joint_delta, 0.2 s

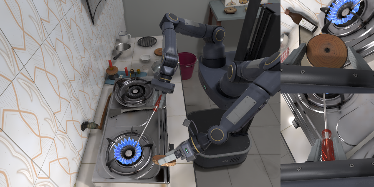R joints -19 70 51 75 97 -47 36, 504 271 195, 38 50 -78, 81 -59 1, 25. L joints 79 29 38 94 66 21 8, 516 566 197, 88 3 -48, -37 -61 -70, 92. Torso joints 480. Base. Camera 569 955 932, 1 -73 -69, -99 8 -11

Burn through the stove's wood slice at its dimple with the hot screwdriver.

R500499500501499501501475 L560502571529547478349490 B500500500
